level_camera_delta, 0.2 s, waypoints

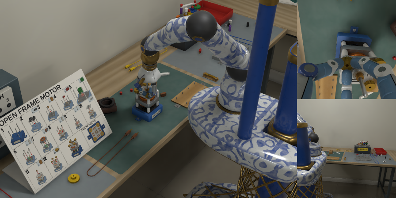R 1 1113 1475, -2 99 14, -49 -14 86, 14, tips 0 -14 146, 13 9 148, -13 8 147. Base. Camera 1257, 0 61 79, 100 0 0

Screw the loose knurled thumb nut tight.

R499503501498558508501t500499500i500502500m499499500 B500500500
